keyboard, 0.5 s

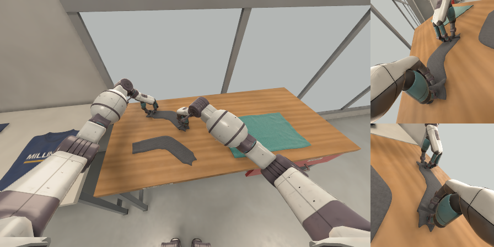R -14 638 560, 0 100 0, -58 0 81, 16, tips 21 38 154, 30 75 155, 6 74 155. L -256 639 678, 0 100 1, -96 1 -28, 15, tips 21 -40 153, 30 -75 155, 6 -75 155. Base. Head 0 49. Camera 1500, 0 75 66, 100 0 0

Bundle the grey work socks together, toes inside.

R> a4 w6 x16 thumb 0 8 0 index 0 -8 0 middle 0 -8 0 L> d6 w2 x15 thumb 0 -6 0 index 0 8 0 middle 0 8 0
